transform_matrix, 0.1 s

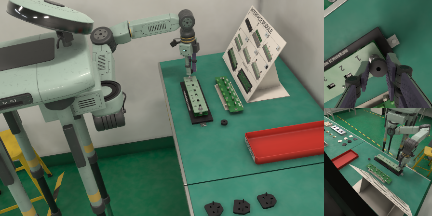R 632 301 91, 0 -1 -100, 64 77 0, 25. Base. Camera 252 -1074 939, 13 79 -59, 96 -24 -11
matrix: -0.770 0.638 0.001 0.632 0.638 0.770 -0.007 0.301 -0.005 -0.004 -1.000 0.091; gripper: 0.025
base: 0.000 0.000 0.000

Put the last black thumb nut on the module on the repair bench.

matrix: -0.647 0.762 -0.003 0.668 0.762 0.647 0.001 0.321 0.003 -0.001 -1.000 0.095; gripper: 0.016
